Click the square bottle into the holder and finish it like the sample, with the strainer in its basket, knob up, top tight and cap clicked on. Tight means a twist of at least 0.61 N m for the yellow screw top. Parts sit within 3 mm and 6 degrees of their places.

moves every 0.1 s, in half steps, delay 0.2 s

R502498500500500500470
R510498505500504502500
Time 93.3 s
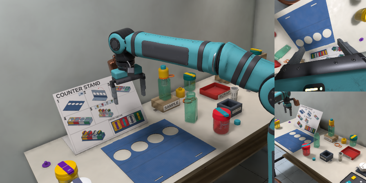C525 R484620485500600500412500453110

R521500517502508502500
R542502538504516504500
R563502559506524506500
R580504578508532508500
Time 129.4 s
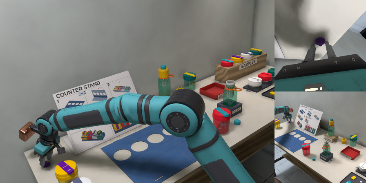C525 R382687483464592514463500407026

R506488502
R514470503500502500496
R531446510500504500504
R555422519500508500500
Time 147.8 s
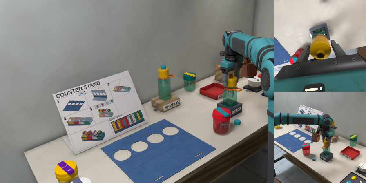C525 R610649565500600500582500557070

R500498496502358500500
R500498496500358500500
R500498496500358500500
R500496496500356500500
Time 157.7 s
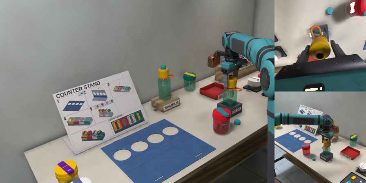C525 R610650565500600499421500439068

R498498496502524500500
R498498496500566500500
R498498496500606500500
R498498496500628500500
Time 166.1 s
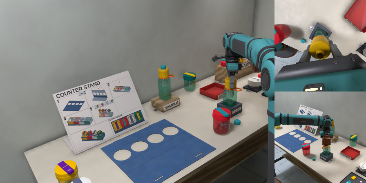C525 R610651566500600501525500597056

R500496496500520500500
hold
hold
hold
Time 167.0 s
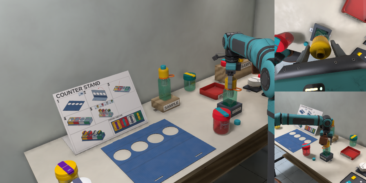C525 R610651565499600500538500592069

R500470498500496500500
R498454498502486500500
R496446498504476500500
R494446496504466500500
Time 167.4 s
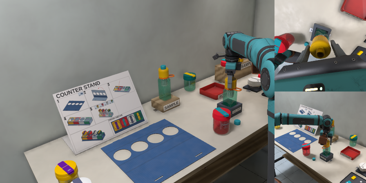C525 R610650566499600500540500592069

R494450494506456500500
R492454492506444500500
R489458489508430500500
R487466483510416497500
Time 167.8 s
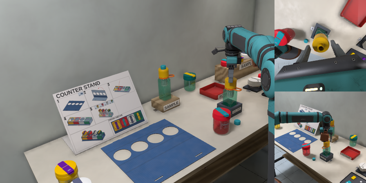C525 R609642565499600502524498597069

R487474475512408497500
R488484467514404497500
R490496460514402497500
R494508456514400497500
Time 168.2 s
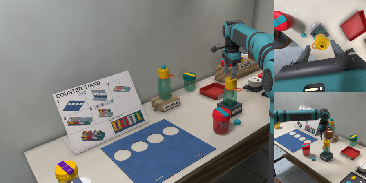C525 R607636563498600506481494598069

R495518452514400495500
R499526448514400495500
R499530446516400495500
R501536444516400495500
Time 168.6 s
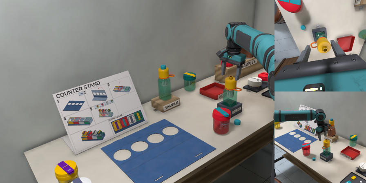C525 R606637558495599511437488577069

R505542446516402495500
R507548446518402495500
R507552448518402497500
R507556452518402497500
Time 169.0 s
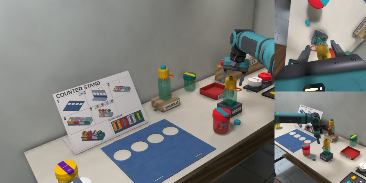C525 R606643549490598516403487522069

R508562456520402495500
R508574460520402495500
R508586466520406497500
R509600472518416497500
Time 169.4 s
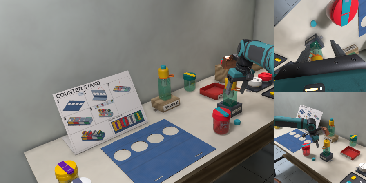C525 R607653541483597518406489467069

R509612480516430497500
R507606486512450497500
R505588490508468500500
R502560494
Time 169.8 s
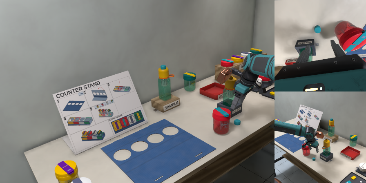C525 R608668536476595518434497425069

R500532496
hold
hold
hold
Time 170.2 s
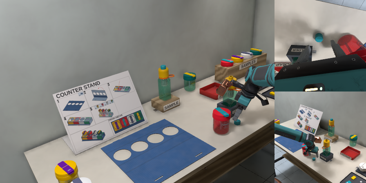C525 R609681535473595518445500417069

R500512498500500500479
R500526498
R500538498
R500538498
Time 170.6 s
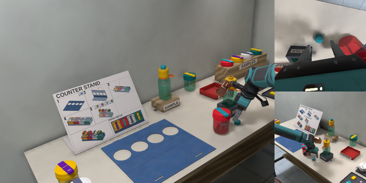C525 R609682535473595518445500417054

R500526496
hold
R500502498
hold
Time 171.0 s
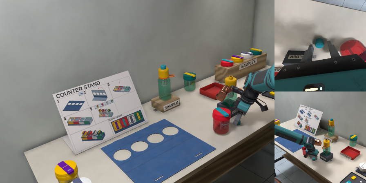C525 R609688535473595518445500417048

hold
hold
R500498498500500498470
hold
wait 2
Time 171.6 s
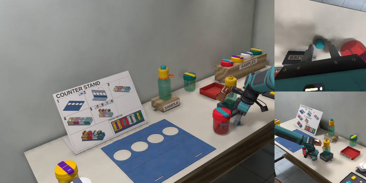C525 R609688535474595518445500417037

R500494498
R500478498
R500454500500502500500
R498420504500506500500
R499390510500512500500
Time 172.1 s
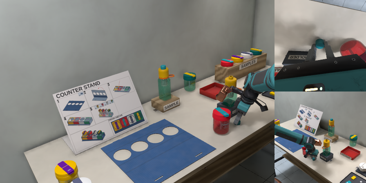C525 R609688535474595517445500417029

R499370518500520500500
R499358524500526500500
R500354532500532500500
R498354538500538500500
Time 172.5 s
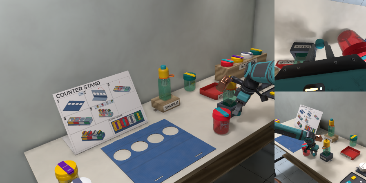C525 R609673537475595519440500420029

R498356546502544500500
R499360552502548500500
R499372558502554500500
R499388560500558500500
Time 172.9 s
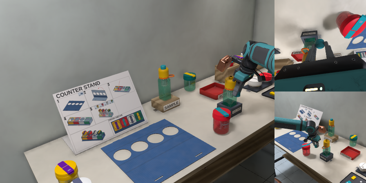C525 R609652542479595522427500431029

R499412564502562500500
R499436564502562500500
R499466562502560500500
R499488556502556500500
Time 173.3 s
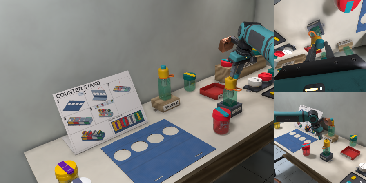C525 R610630553488595528408500461029

R498514546502548500500
R500528536502538500500
R501534524500526500500
R501532514500516500500
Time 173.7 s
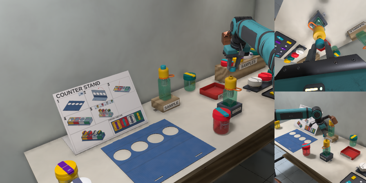C525 R610627563497595531400500492029

R498520504
hold
hold
hold
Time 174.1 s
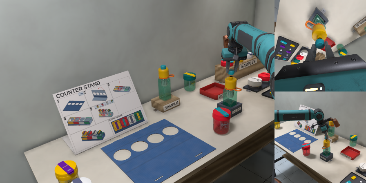C525 R610633567501595532400500504029

R500498498
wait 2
R500502498
R500508498
R500516498
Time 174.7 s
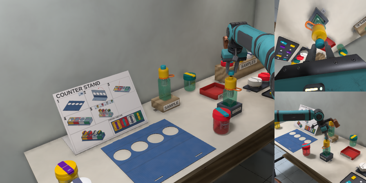C525 R610633567501595532400500505029

R500522498
R498528498
R498530498
R498534498
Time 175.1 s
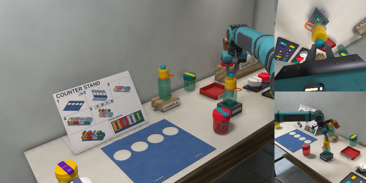C525 R610636567501595532400500505029

R500532498
R500528500
R500526500498500500500
hold
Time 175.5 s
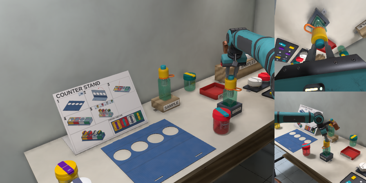C525 R610640567502595533400500505029

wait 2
R500512500
R500500500
R500496498
R500492498
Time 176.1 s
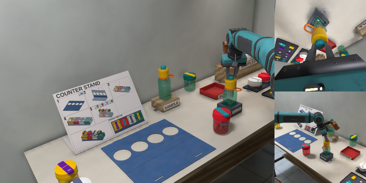C525 R610640567502595533400500505029

hold
hold
hold
R500492498500500500524
hold
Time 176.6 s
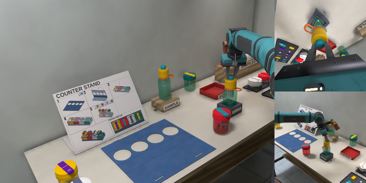C525 R610640567502595531400500505029

hold
hold
R498490496
R498478496
R500460498
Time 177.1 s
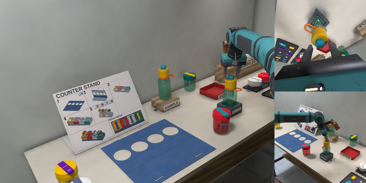C525 R610639567502595531400500505053

R500444498
R500428494
R497410488
R497406474
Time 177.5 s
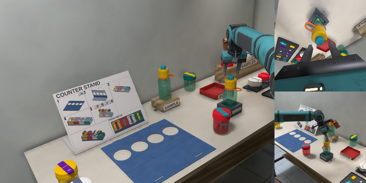C525 R610634567501595531400500505053

R498416456502500500500
R499442444
R499472442504500500500
R500494454
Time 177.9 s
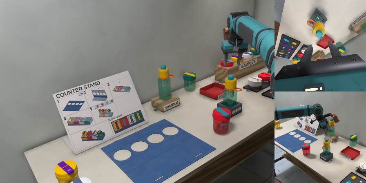C525 R610622565501595531400500505053

R498502470
hold
hold
hold
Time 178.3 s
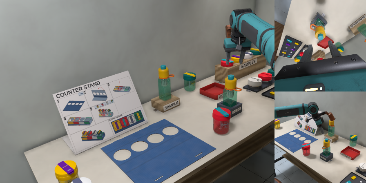C525 R609618556502594533400500505053

hold
hold
hold
hold
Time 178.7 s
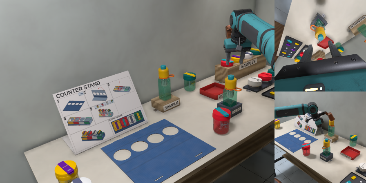C525 R609618556502594533400500505053

hold
hold
hold
hold
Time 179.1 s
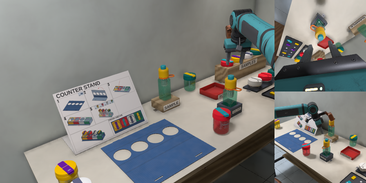C525 R609618556502594533400500505053

done
